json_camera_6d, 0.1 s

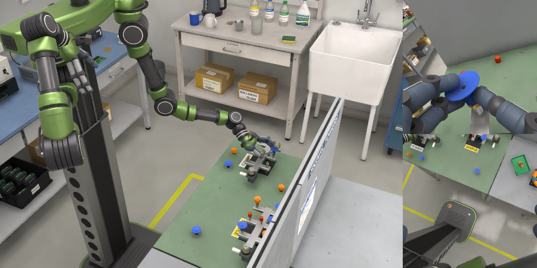R -353 -183 1384, 42 69 59, 1 64 -76, 126, tips 0 -75 146, 12 74 147, -12 74 147. L 335 81 2061, 92 39 -3, -37 85 -38, 10, tips 0 12 143, 12 -19 146, -12 -11 148. Base. Camera 2285, -3 -80 -61
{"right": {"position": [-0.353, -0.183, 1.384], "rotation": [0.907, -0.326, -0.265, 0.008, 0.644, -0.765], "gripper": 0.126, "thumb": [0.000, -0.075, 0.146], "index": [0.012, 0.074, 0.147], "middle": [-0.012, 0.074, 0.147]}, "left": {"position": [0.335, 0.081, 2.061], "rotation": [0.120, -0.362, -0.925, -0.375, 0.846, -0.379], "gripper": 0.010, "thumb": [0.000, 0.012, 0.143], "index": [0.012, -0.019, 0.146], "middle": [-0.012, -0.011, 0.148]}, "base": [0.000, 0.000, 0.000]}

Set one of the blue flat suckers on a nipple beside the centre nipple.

{"right": {"position": [-0.354, -0.182, 1.385], "rotation": [0.907, -0.327, -0.266, 0.008, 0.644, -0.765], "gripper": 0.126, "thumb": [0.000, -0.075, 0.146], "index": [0.012, 0.074, 0.147], "middle": [-0.012, 0.074, 0.147]}, "left": {"position": [0.334, 0.096, 2.075], "rotation": [0.153, -0.361, -0.920, -0.388, 0.834, -0.392], "gripper": 0.000, "thumb": [0.000, -0.002, 0.137], "index": [0.012, -0.004, 0.141], "middle": [-0.012, 0.008, 0.140]}, "base": [0.000, 0.000, 0.000]}
